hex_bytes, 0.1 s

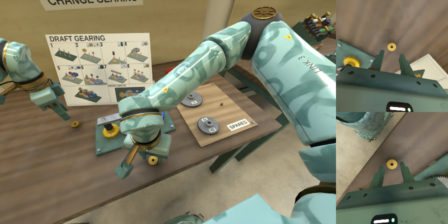R -49 384 144, 1 100 0, -98 1 22, 43. L -388 339 293, 0 100 0, -65 0 76, 42. Base. Camera 413, 0 75 66, 100 0 0

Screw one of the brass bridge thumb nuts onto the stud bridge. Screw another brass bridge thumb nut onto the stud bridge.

8008008008008008009B17FD8048AE8008008009E9800800800
